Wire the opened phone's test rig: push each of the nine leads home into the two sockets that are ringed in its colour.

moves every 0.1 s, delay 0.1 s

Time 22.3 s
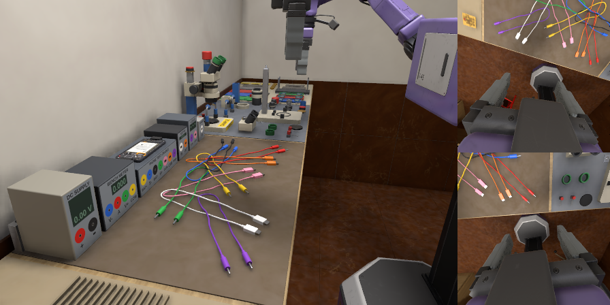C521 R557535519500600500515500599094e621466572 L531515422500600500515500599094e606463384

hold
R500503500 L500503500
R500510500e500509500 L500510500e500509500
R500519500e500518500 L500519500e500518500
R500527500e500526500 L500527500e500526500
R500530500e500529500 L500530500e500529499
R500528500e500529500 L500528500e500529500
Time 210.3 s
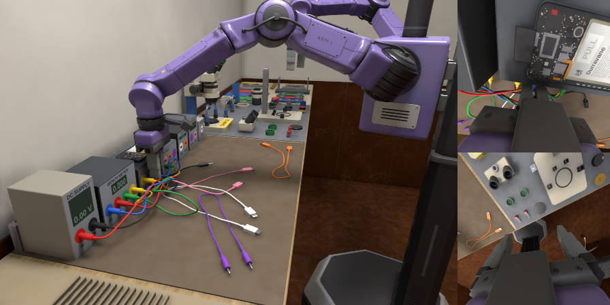C521 R564540578500600500554500584094e643484605 L452593446501600500526500597010e525499455

L501500500
L502500500
hold
hold
hold
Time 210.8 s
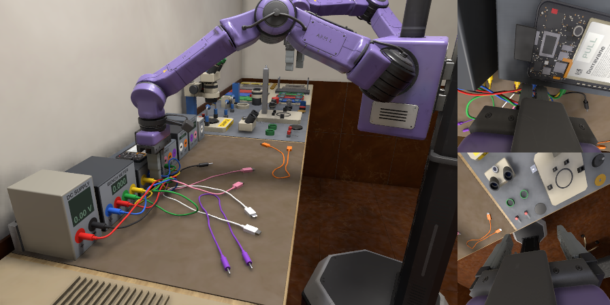C521 R564540578500600500554500584094e643484605 L452593446499600500526500597010e525497456

hold
L502500500500500500510
L502500500500500500508
hold
hold
L499497500
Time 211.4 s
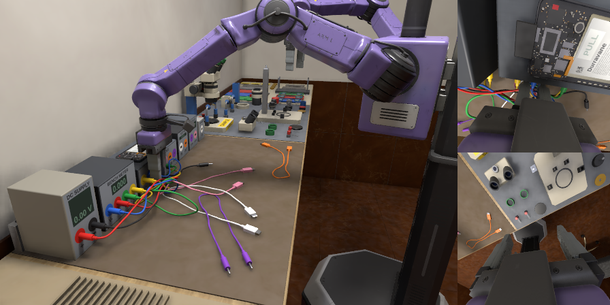C521 R564540578500600500554500584094e643484605 L453593446499600500525500597018e526496455

L500492500
L502481499
L507467498500501500500
L513460500500505500500
L518464503500512500500
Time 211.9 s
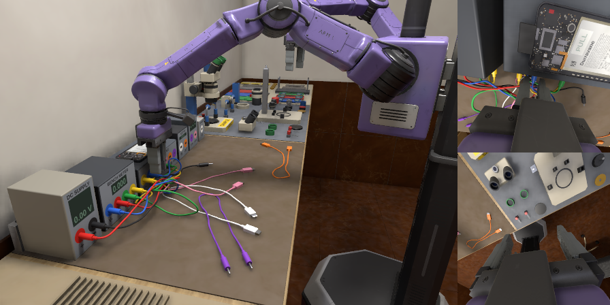C521 R564540578500600500554500584094e643484605 L454585446499600500527500596018e529491455

L520475510500523499506e518474503
L519487517500536499500e515480503
L517495524500546499500
L516498527500552500500
L516499529500554500500
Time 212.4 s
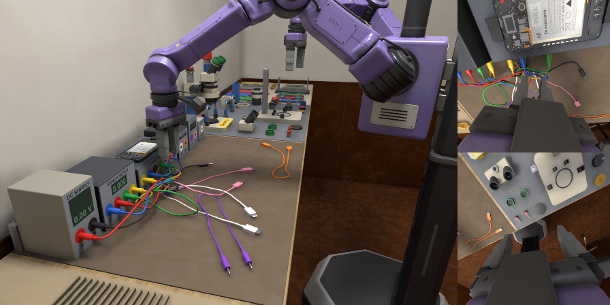C521 R564540578500600500554500584094e643484605 L461578452500600501567500574024e535482456

L517499529500555500500
L517500529499555500500
L516500530500555500500
L516500530500555500500
L516500530500555500500
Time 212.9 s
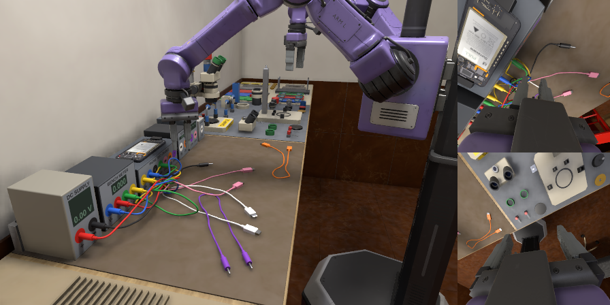C521 R564540578500600500554500584094e643484605 L469578465500600500600500500024e538478453

L516500529500555500500
L516500530500555500500e503496495
L516501530500555500500
L516505530500555500500
L515512528500553500500
